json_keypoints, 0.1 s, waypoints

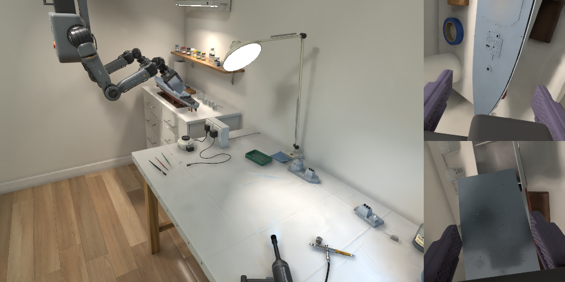R 613 -238 1003, 63 0 -78, -78 1 -63, 80. L 609 233 994, 63 0 -78, -78 1 -63, 94. Base. Camera -152 -1976 1496, 48 76 -44, 86 -51 5
{"right": {"points": [538.2, -237.9, 1096.9, 652.2, -238.4, 1034.6, 574.6, -237.0, 972.2]}, "left": {"points": [533.0, 233.3, 1087.3, 564.6, 234.1, 958.3, 653.0, 232.7, 1030.3]}, "base": [0.0, 0.0, 0.000]}

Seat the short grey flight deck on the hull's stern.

{"right": {"points": [569.4, -248.1, 1105.8, 663.7, -265.5, 1019.1, 577.0, -264.7, 977.8]}, "left": {"points": [579.0, 238.1, 1098.2, 577.6, 238.9, 965.3, 681.1, 238.4, 1013.2]}, "base": [0.4, -0.4, 0.000]}
